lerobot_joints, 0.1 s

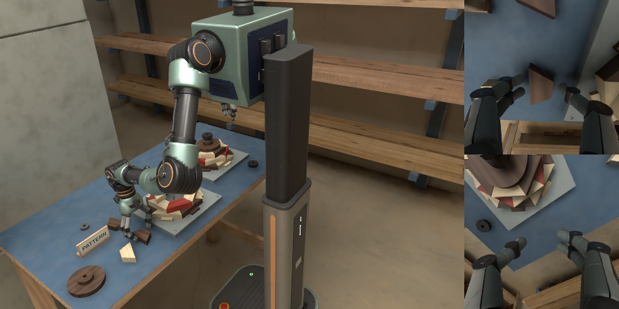R joints -7 21 122 23 -113 43, 361 -300 182, 0 0 -100, 86 -51 0, 48, tips 0 -33 146, 12 32 147, -12 32 147. L joints -23 33 101 31 -87 96, 255 394 31, -17 0 -98, -1 -100 0, 53, tips 0 36 146, 12 -35 147, -12 -35 146. Torso joints 931. Base. Camera -617 961 883, 53 -68 -50, -81 -59 -6
{"right_j1.pos": -7.3, "right_j2.pos": 20.9, "right_j3.pos": 122.4, "right_j4.pos": 22.7, "right_j5.pos": -112.5, "right_j6.pos": 42.7, "right_grip.pos": 38, "right_thumb_x.pos": 0.0, "right_thumb_y.pos": -32.8, "right_thumb_z.pos": 145.6, "right_index_x.pos": 11.5, "right_index_y.pos": 31.9, "right_index_z.pos": 146.7, "right_middle_x.pos": -11.5, "right_middle_y.pos": 31.9, "right_middle_z.pos": 146.7, "left_j1.pos": -22.7, "left_j2.pos": 32.5, "left_j3.pos": 101.1, "left_j4.pos": 31.4, "left_j5.pos": -86.7, "left_j6.pos": 95.6, "left_grip.pos": 42, "left_thumb_x.pos": 0.0, "left_thumb_y.pos": 35.6, "left_thumb_z.pos": 145.6, "left_index_x.pos": 11.5, "left_index_y.pos": -34.8, "left_index_z.pos": 146.6, "left_middle_x.pos": -11.5, "left_middle_y.pos": -34.9, "left_middle_z.pos": 146.5, "t1.pos": 930.9, "forward.pos": 0.0, "left.pos": 0.0, "turn_left.pos": 0.0}

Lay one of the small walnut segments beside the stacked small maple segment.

{"right_j1.pos": -7.3, "right_j2.pos": 20.9, "right_j3.pos": 122.4, "right_j4.pos": 22.7, "right_j5.pos": -112.5, "right_j6.pos": 42.7, "right_grip.pos": 38, "right_thumb_x.pos": 0.0, "right_thumb_y.pos": -32.2, "right_thumb_z.pos": 145.7, "right_index_x.pos": 11.5, "right_index_y.pos": 32.2, "right_index_z.pos": 146.8, "right_middle_x.pos": -11.5, "right_middle_y.pos": 32.4, "right_middle_z.pos": 146.7, "left_j1.pos": -22.1, "left_j2.pos": 30.9, "left_j3.pos": 99.0, "left_j4.pos": 29.9, "left_j5.pos": -85.7, "left_j6.pos": 93.8, "left_grip.pos": 35, "left_thumb_x.pos": 0.0, "left_thumb_y.pos": 31.6, "left_thumb_z.pos": 145.6, "left_index_x.pos": 11.5, "left_index_y.pos": -31.8, "left_index_z.pos": 146.6, "left_middle_x.pos": -11.5, "left_middle_y.pos": -31.9, "left_middle_z.pos": 146.5, "t1.pos": 930.9, "forward.pos": 0.1, "left.pos": 0.0, "turn_left.pos": 0.0}
